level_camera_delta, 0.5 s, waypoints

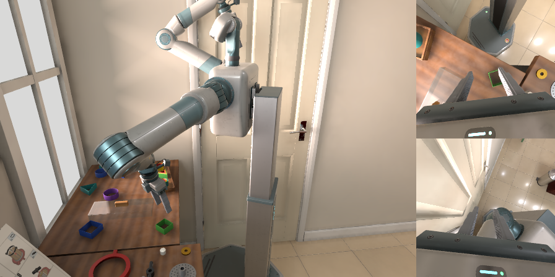R 158 71 1511, 39 91 14, 34 0 -94, 41. L -210 714 974, 19 97 18, 67 0 -74, 71. Base. Camera 807, -1 38 93, 100 2 0

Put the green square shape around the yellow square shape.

R500500500500500500500 L506526452502483497500 B500500499
